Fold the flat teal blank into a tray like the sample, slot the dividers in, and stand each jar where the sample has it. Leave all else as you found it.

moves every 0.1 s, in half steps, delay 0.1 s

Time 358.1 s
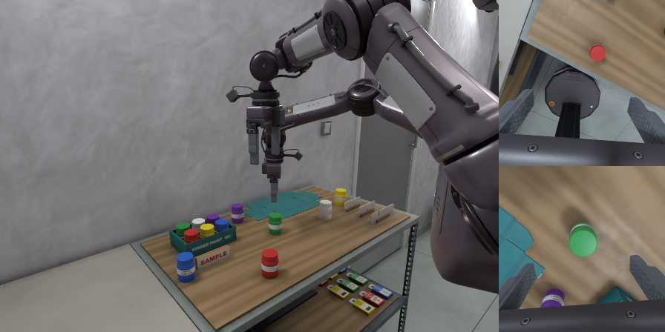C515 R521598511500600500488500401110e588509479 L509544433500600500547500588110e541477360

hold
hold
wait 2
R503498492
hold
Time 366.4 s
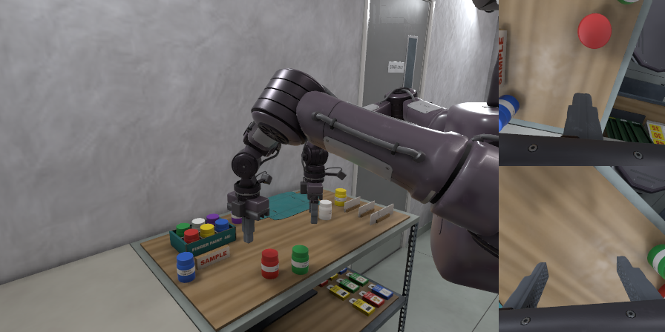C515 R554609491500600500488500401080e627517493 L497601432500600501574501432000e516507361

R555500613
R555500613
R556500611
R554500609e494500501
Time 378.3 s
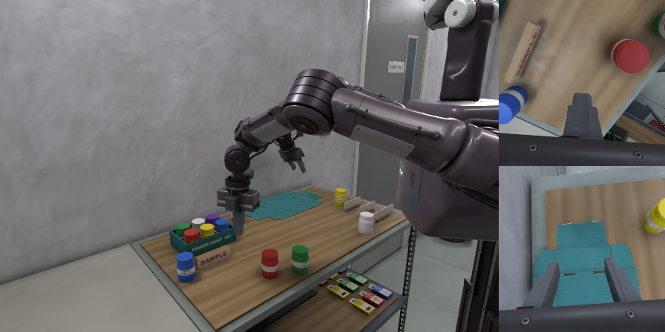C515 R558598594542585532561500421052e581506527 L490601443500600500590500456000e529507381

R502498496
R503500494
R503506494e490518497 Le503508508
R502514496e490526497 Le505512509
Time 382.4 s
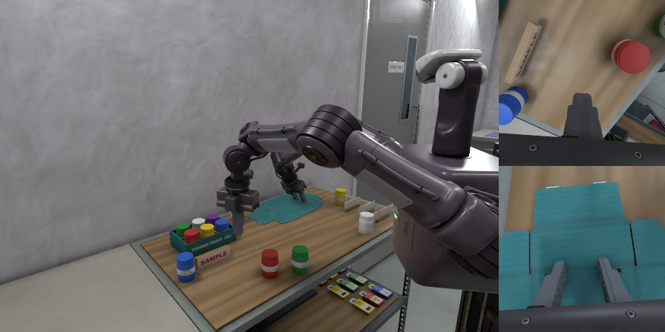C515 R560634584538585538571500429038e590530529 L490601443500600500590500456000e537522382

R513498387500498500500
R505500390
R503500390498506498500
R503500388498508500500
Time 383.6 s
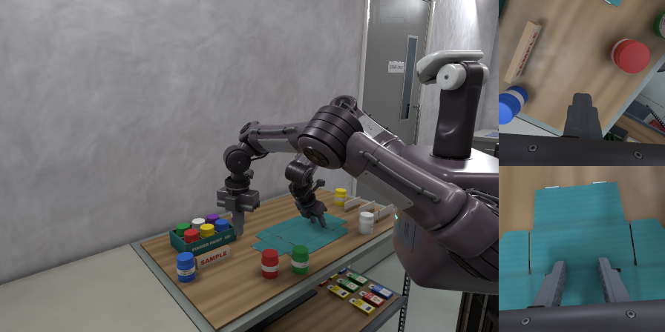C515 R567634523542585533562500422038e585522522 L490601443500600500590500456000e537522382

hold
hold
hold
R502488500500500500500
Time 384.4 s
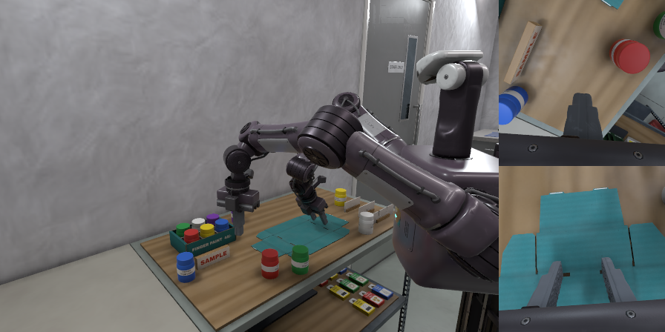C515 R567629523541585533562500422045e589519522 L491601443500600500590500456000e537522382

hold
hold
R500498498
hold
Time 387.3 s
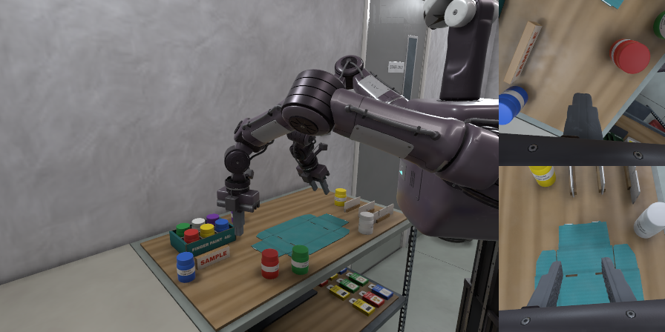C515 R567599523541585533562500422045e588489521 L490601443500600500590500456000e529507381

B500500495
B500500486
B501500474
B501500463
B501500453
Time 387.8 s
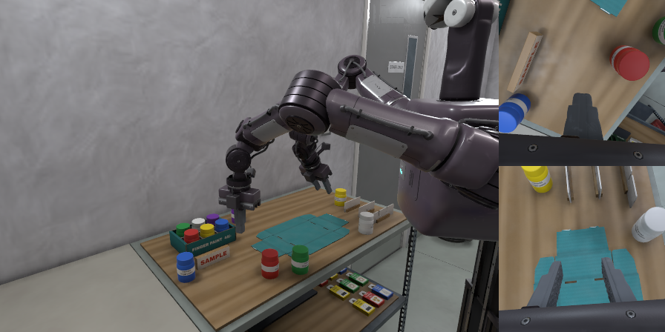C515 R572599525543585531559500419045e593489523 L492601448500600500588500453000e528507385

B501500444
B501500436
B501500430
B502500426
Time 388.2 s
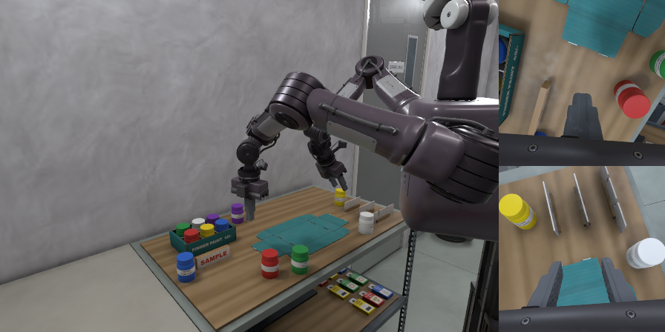C515 R595599533548585522542500409045e618489527 L501601474500600500577500436000e525507407

R502498496 B502500424
B501500423
B501500424
B502500427
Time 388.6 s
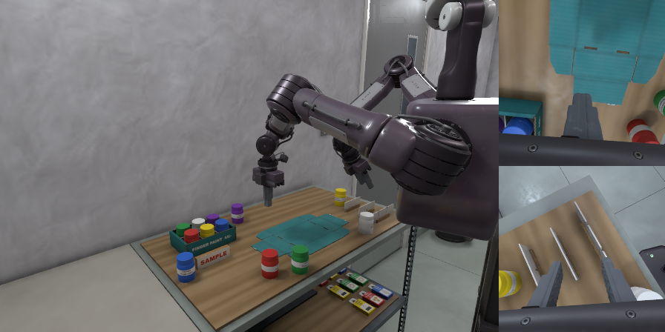C515 R624599537552585510520500402045e645489526 L519601501500600500560500420000e526507431

B502499433
B501499439
B501500447
B501500456
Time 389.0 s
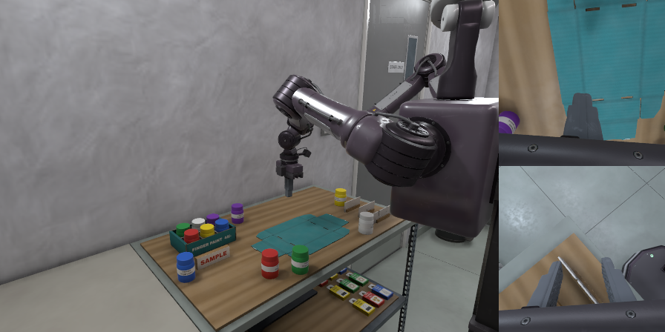C515 R649599535553585500500500400045e667489520 L539601520500600500543500410000e532507449

B501500467
B500500478
B500500489
hold
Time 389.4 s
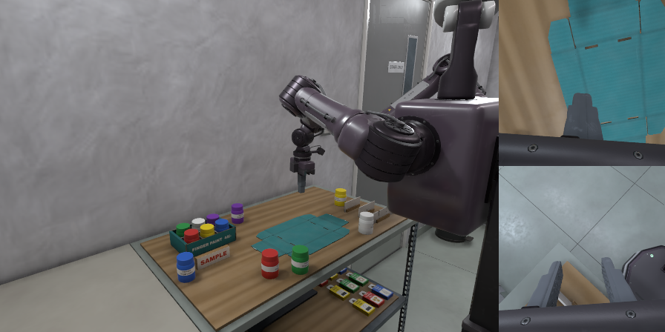C515 R660599532553585495491500400045e674489517 L550601527500600500535500406000e535507456

hold
hold
hold
hold
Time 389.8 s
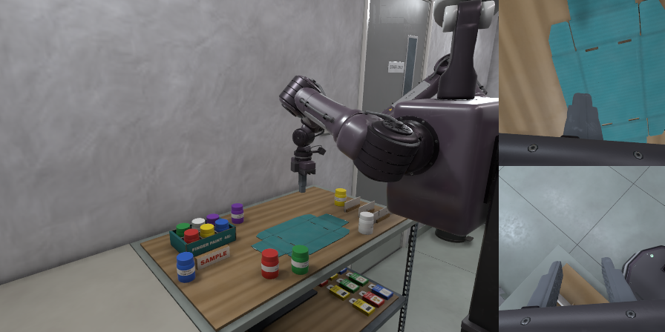C515 R660599532553585495491500400045e674489517 L549601528500600500535500406000e535507456

L500498496
hold
R502494498
R508492501502502502500
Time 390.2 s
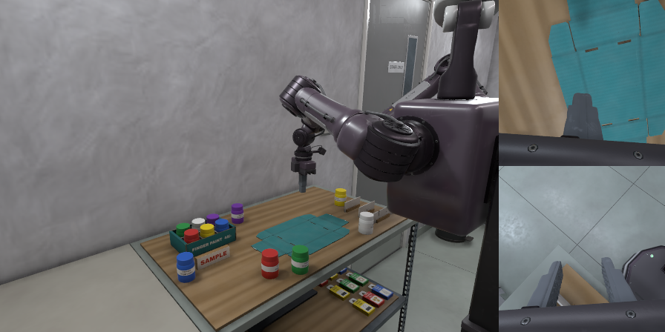C515 R660598532553585495491500400045e675489516 L549601528500600500535500406000e535507456

R512490503502506502500
R515488506504506504500e513494491
R519488506504506504500e520490486
R522486505503508506500e524492485
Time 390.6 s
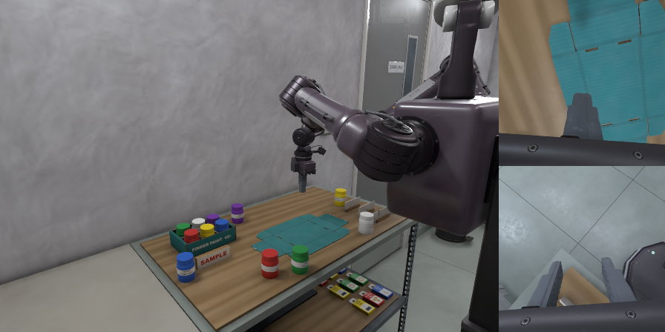C515 R664597534550587495486502401045e680488514 L549601528500600500535500406000e535507456

R522484505503508506500e530494483
R524484505503510508500e534496482
R526486503501510510500e539498478
R526488501501510512500e541500477
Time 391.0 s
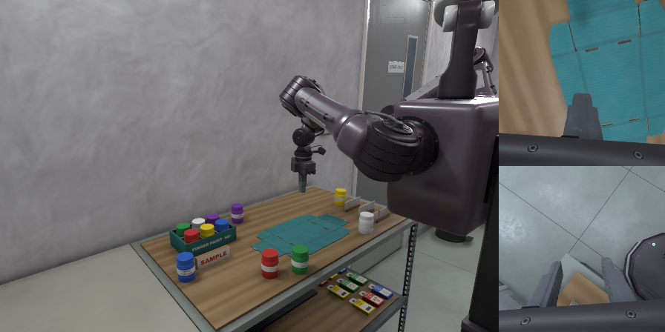C515 R668594536544589493480502402045e686487510 L549601528500600500535500406000e535507456

R524492499503510512500e543504475
R523494497502510514500e545508475
R519498494500510516500
R515502492500510518500
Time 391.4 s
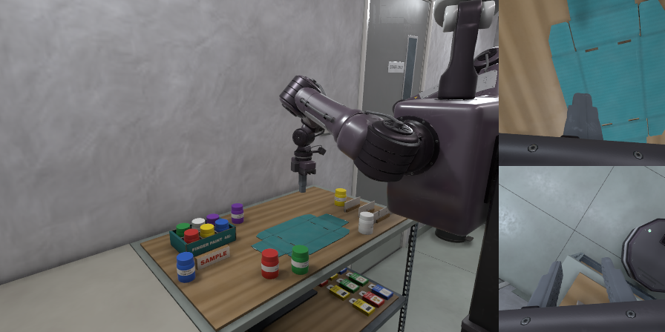C515 R674593536532594490472499404045e700488502 L549601528500600500535500406000e535507456

R509506489498508520500
R502508486497506524500
R492512485497504524500e551540476
R484516484497500526500e546548481
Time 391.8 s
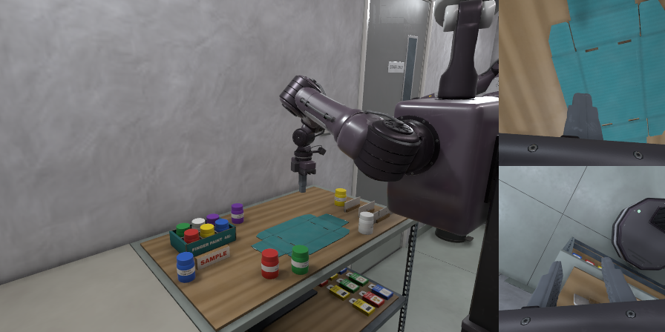C515 R674595534515598487468492406045e712495495 L549601528500600500535500406000e535507456

R476520483497498526500e540550485
R466520484497496528500e535554490
R456520483497494528500e531560496
R448518484497492528500e526564501
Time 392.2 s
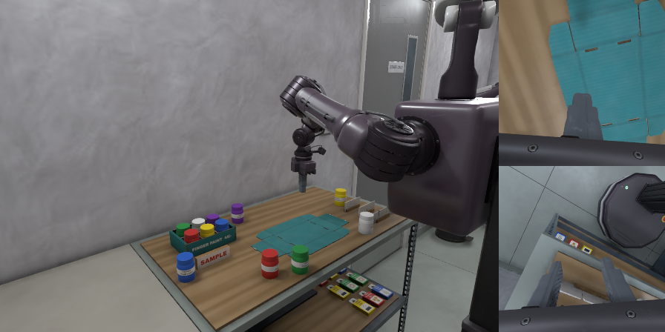C515 R667600531494599484473483405045e720506492 L549601528500600500535500406000e535507456

R440516483497488528500e519564506
R434512482497484528500e513560512
R428508482499482528500e509560513
R423504483499482526500e502560520
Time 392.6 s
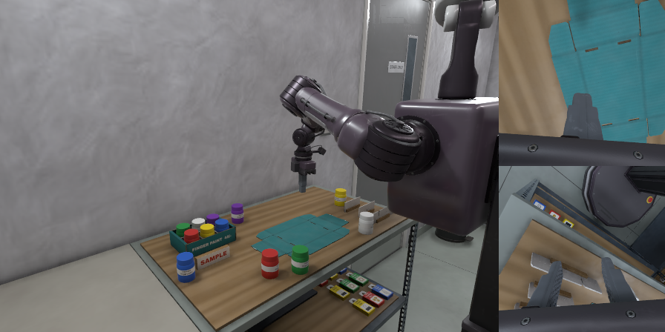C515 R653603528476595480488477403045e724518493 L549601528500600500535500406000e535507456

R423500483501480524500e491554525
R423496483501476524500e489546529
R423492483501476522500e482542534
R428488482504476519500e480534534
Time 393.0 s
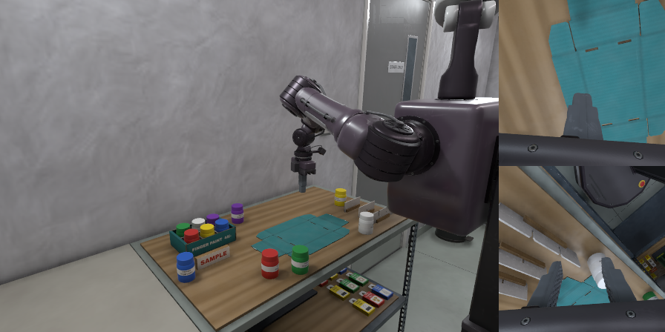C515 R636603524463589475509477403045e721528499 L549601528500600500535500406000e535507456

R432486480506474517500
R436484480506474517500
R442484483506476515500e472516533 Le507504505
R448482484507476511500e472508533
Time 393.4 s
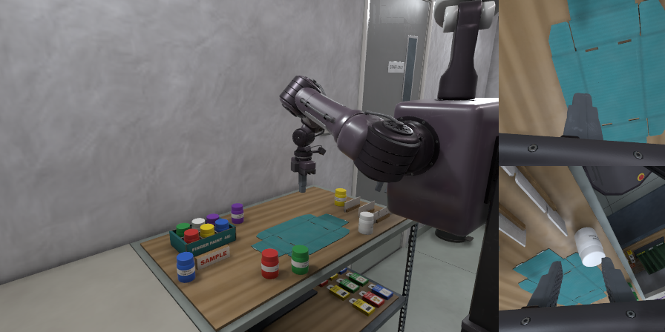C515 R623600521458586471528482406045e718532504 L549601528500600500535500406000e535507456

R449480484509476509500e470502533
R456484483507478509500e472500529
R463484486507480507500e475496527
R469484486507482505500e475496525
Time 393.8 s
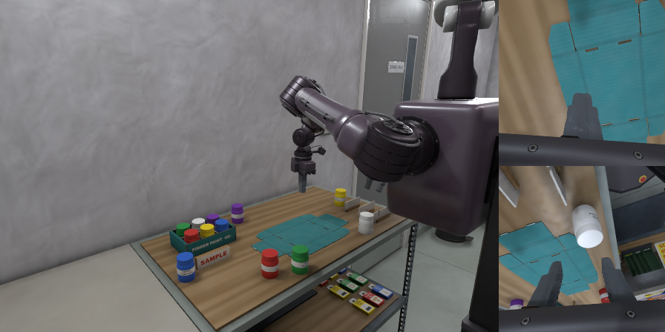C515 R612596518458585469547491412045e711533511 L549601528500600500535500406000e535507456

R475486487507484505500e480492520
R479490490508484503500e478488518
R481490492508486503500
R485490492506490503500
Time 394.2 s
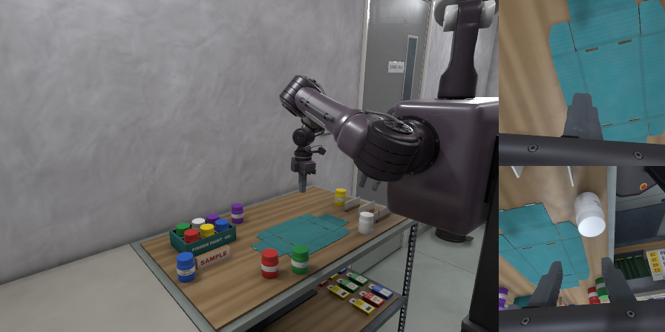C515 R607594516459586469557497418045e707531515 L549601527500600500535500406000e535507456

R489492493504492500500
R491494493504492500500e485490510
R493494495504494500500
hold
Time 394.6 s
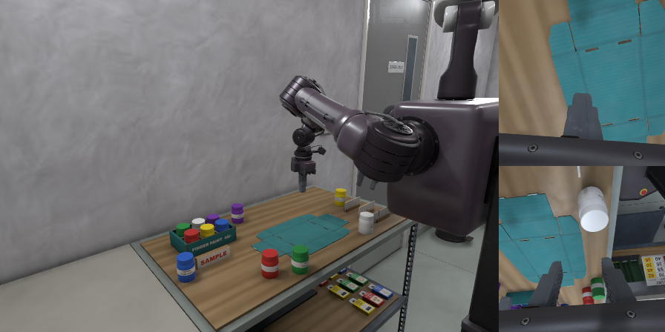C515 R605593516461586469561499421045e705530516 L549601528500600500535500406000e535507456

hold
hold
R477504493500500500460 L470506497500490500500
R449512490500500502460 L436516497500480500500
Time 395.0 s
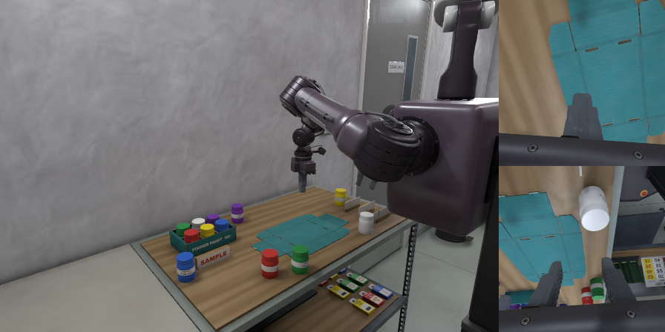C515 R604593515461586469562500422045e703529518 L547601528500600500537500407000e534507456

R421522489498500502460 L402524499500470500500
R401528488498500504500 L387534499500464500500
R393530486498500504460e407508542 L403558499500468500500
R393528484498500504500e403510537 L434580498502478500500e489572511
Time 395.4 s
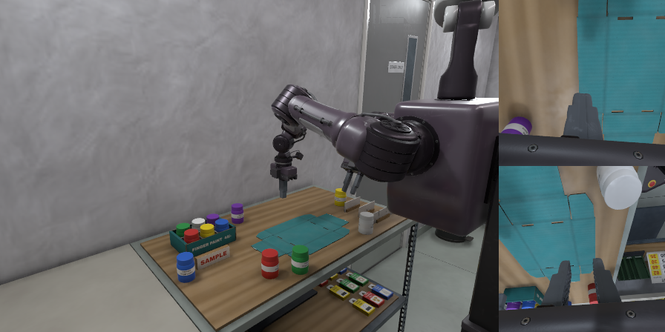C515 R583599513459585467562499422011e686531527 L525610528500600500558500419000e528516455

R393528486497502506500e400516529 L470578497502490500500e501572512
R393528486497502506500e399520520 L493562495e509564511
R395532486499500506500e395522516 L502534496
R403540487500500504500
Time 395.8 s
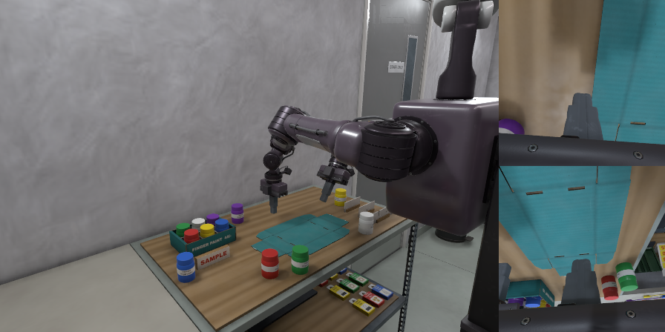C515 R560606510456583465562500422000e665535531 L522624528500600500562500421000e528527457

R435564490
R470586495500502502500
R492578497
R502556500
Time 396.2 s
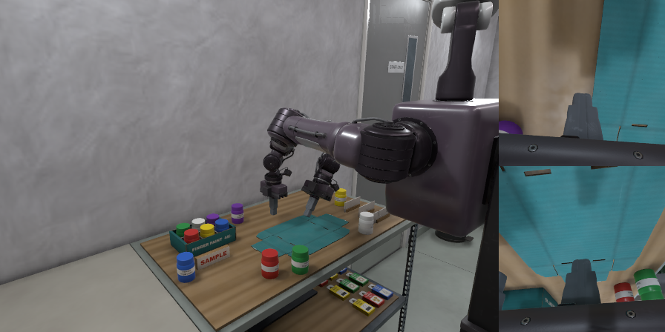C515 R550620508456582464562499422000e655541531 L521624528500600500562500421000e527527456

R502528500502500502500
hold
hold
hold
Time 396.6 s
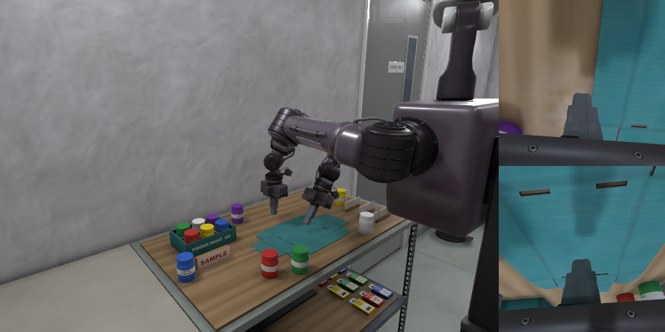C515 R550626509455582465562500422000e654545530 L522624528500600500562500421000e527527457

R502498498
hold
L501498494
hold
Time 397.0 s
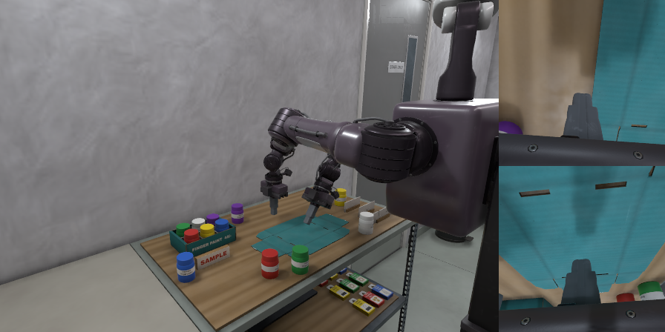C515 R551626509455582465562500421000e654545530 L522624528500600500562500421000e527527457

hold
hold
R496520496 L497520494500498500500
R495540495500498498500e472512495 L495540491
R496540496 L497546492
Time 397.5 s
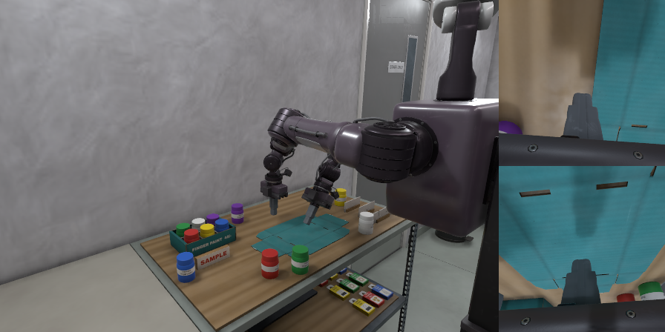C515 R550629508455582464562500422000e652547530 L521627527500600500562500422000e528530457

R498526498 L499536494
R500522496 L503526494
R499524494 L503516492
R498526496 L503510488
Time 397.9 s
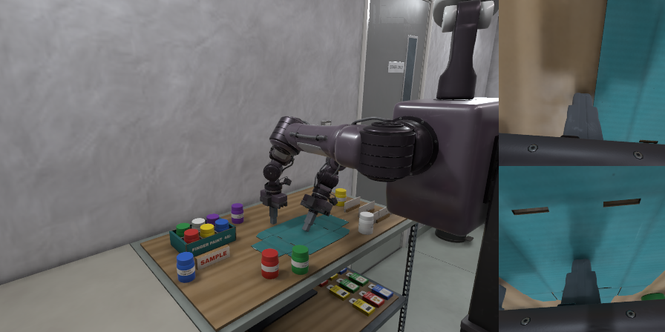C515 R549633509455582464563500422000e651548529 L521634527500600500562500422000e529534457

R496526496 L506506485
R496526498 L508502485
R494526501 L510500481
R494526501502502498500 L512496479496500498500
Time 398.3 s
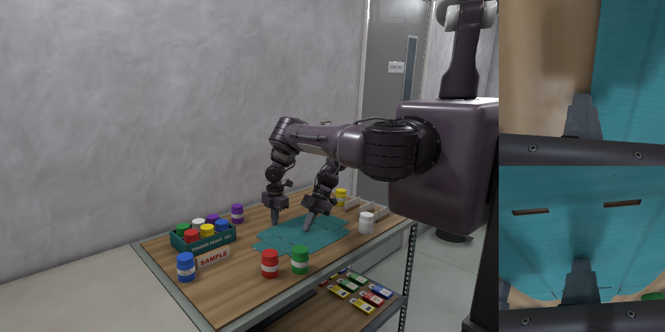C515 R549633509455581463563499422000e650548529 L522635526499600502563502422000e526533456

L510492479
L512488483
L512488483
L512486483
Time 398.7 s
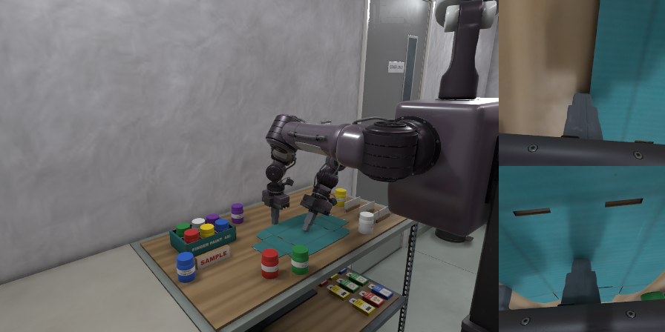C515 R549633509455581463563499422000e650548529 L522632525498600502563503422000e524531455

L505482489
R494526499 L499482494
R496526498 L498486496
R496526496 L491500507
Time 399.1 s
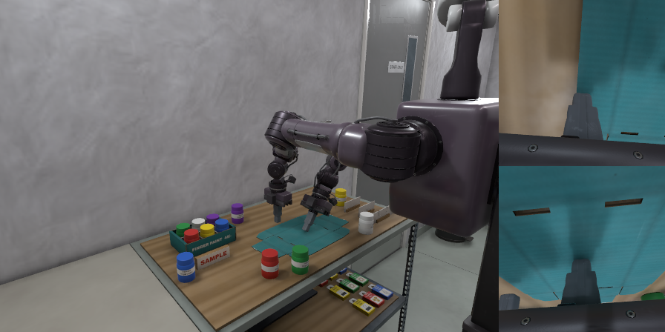C515 R549633509455581463563500422000e650548529 L525629522500600500563500422000e523529454

R499526494 L482518518
L484530518
L489532511
L498520498
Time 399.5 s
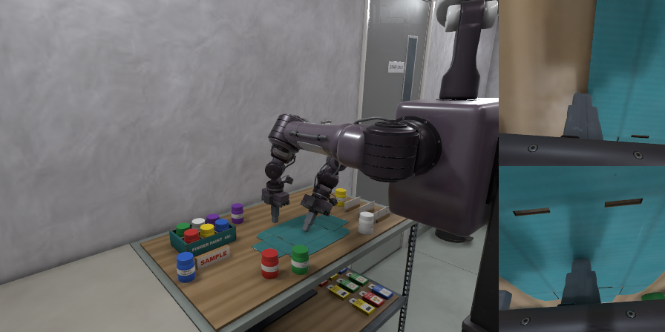C515 R549633509455581464563500422000e650548529 L522633526500600500563500422000e528534457

R496526496 L506504487
R496526498 L506492485
L508486483
R496526500 L512480479
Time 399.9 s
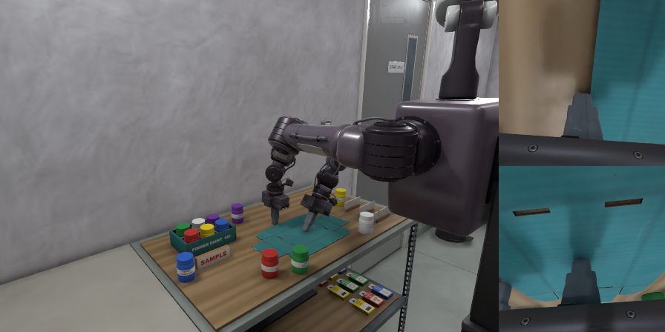C515 R549633509455581463563500422000e650548529 L522634525499600501563502422000e526533456

L513474477
L508468481
R496526498 L513470477
L520474470e480470482
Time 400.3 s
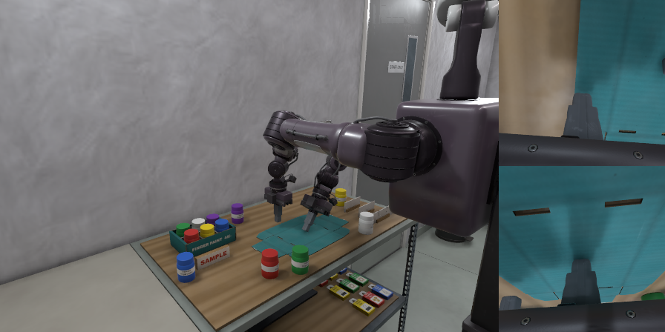C515 R549633509455581463563500422000e650548529 L526627521500600500563500422000e521527452

R496526496 L524480465
R498526496 L526492463
R499526494 L524502465
L520510470
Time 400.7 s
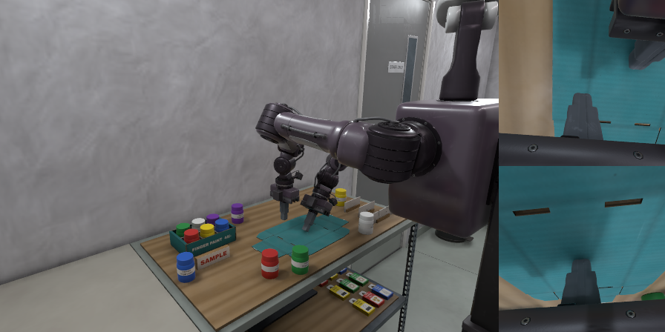C515 R549633509455581464563500422000e650548529 L532624513500600500563500422000e516524447

L515514478
L510514483
L505512489
hold
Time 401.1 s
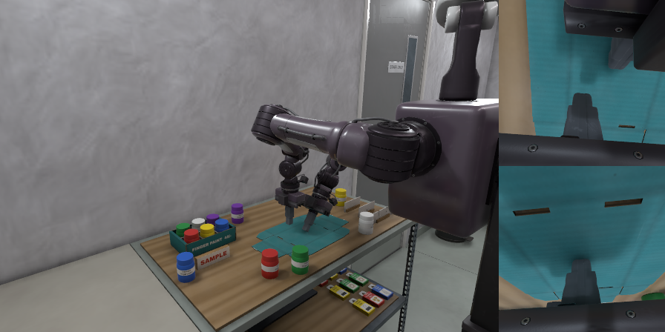C515 R549633509455581464563500422000e651548529 L535627509500600500563500422000e514525446

R501526494
hold
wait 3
L498502500
L496502502
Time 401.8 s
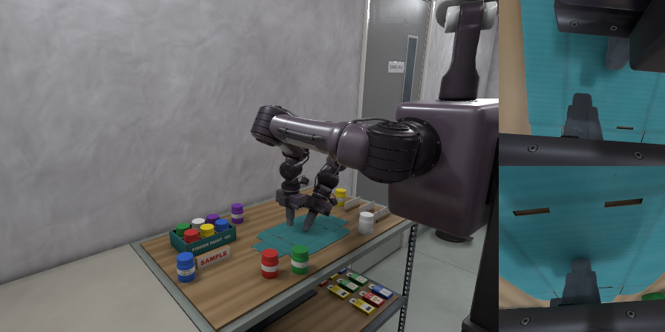C515 R549633509454581464563501422000e651548529 L535627509500600500563500422000e514525446

hold
hold
hold
L491464505
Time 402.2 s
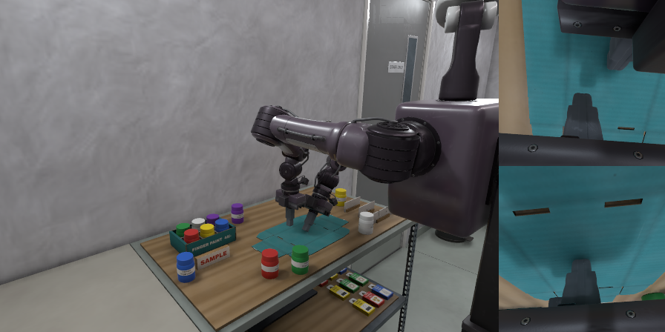C515 R549633509454581464563501422000e651548529 L535627509500600500563500422000e514525446

L484432514
L465442538
L449474560
L441498572
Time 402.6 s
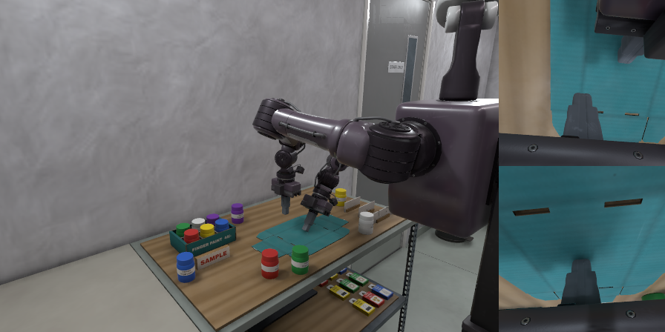C515 R549633509454581464563501422000e651548529 L528616517500600500563500422000e518521449

L444508570
L463506544
hold
hold
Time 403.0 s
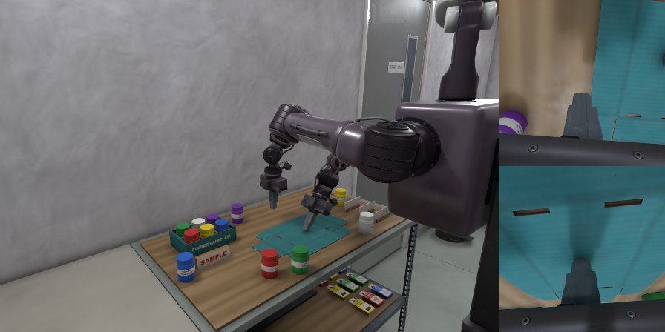C515 R549633509454581464563501422000e651548529 L521617527500600500562500422000e527525456

hold
hold
hold
L496548498e511526509
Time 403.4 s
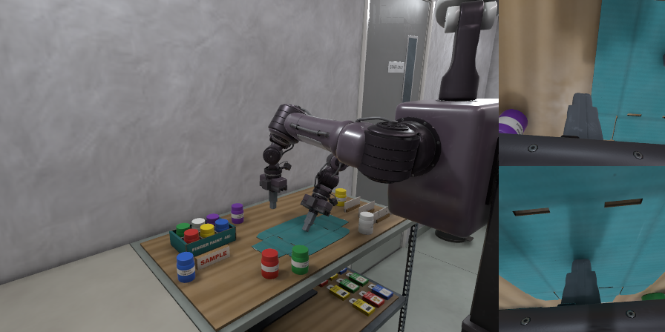C515 R549633509454581464563501422000e651548529 L521617527500600500563500422000e527525456

L496590498500498500500e520552516
L500584496
L500550496
L501528494
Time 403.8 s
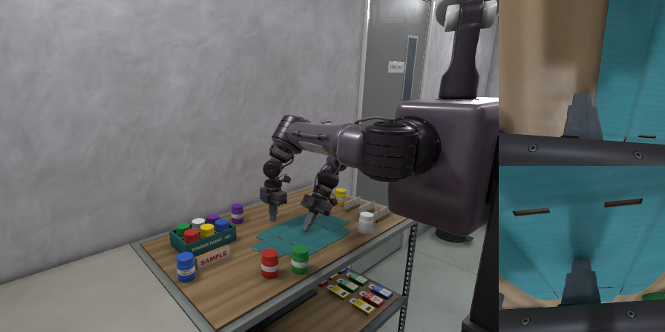C515 R549633509454581464563501422000e651548529 L521633527500600500563500423000e529534458

L501520494
R499526494 L503512490
R498526496 L508504485
R496526500 L512502481
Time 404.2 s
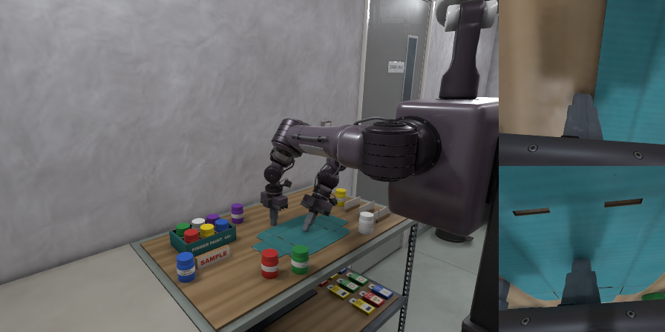C515 R549633509454581464563501422000e651548529 L522635526500600500563500423000e529535457

R494526501 L510502481
L510498481
R494526503 L510492481
L510490481
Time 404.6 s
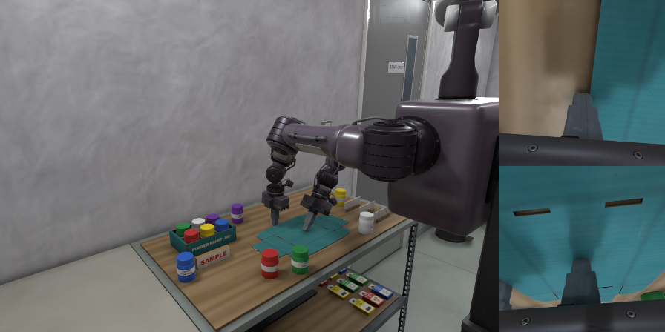C515 R549633509455581462563499422000e650548529 L522634525498600502563503423000e525533455

L512488481
L512488481
R494526501 L512488479
L513488477
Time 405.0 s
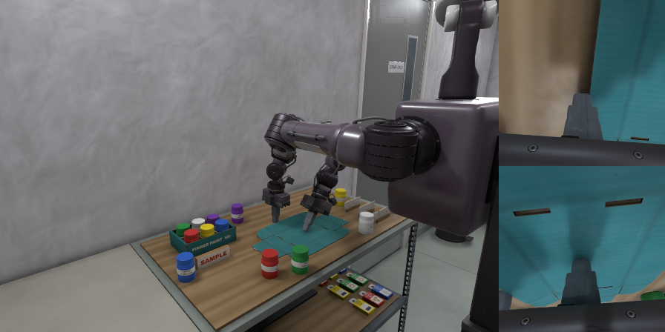C515 R549633509456581462563499423000e650548529 L523630524498600502564503423000e523530454

R496526500 L512490479
R496526498 L501504492
R498526496 L491522507
R499526494 L487532511
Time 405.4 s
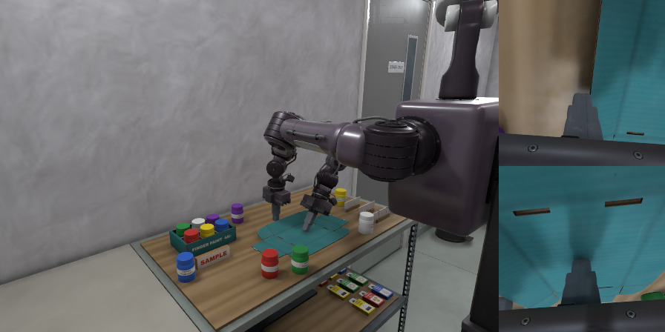C515 R549633509455581463563500422000e650548529 L523630524499600501563502423000e523530454

L489532507
R499526494 L496520496
R498526496 L508506487
R496526498 L506492487
